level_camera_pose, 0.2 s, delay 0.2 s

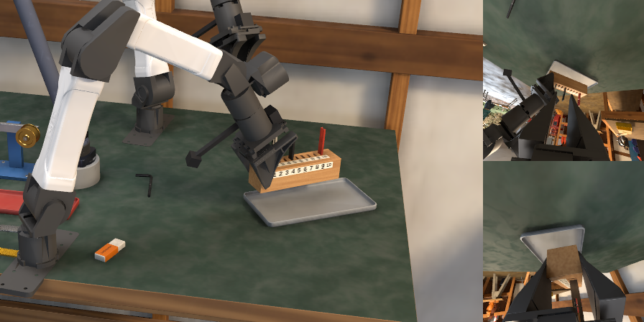R 71 688 1392, 46 86 24, -46 0 89, 50. L 12 551 1552, 31 83 -46, 76 8 65, 24. Camera 755, 2 43 90, 100 -5 0
R518672598546586524454500589050 L503638638531583454576508565024

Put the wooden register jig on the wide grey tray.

R526674598549585521460500592040
